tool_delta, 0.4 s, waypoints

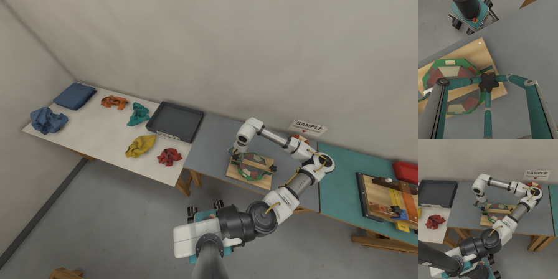R 182 916 390, 0 100 0, -28 0 96, 31, tips 0 -21 197, 20 11 198, -20 10 198. Base. Camera 1045, 0 87 50, 100 1 0

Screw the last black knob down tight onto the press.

R500495499500500622485t500513496i480490492m521490492 B500500500
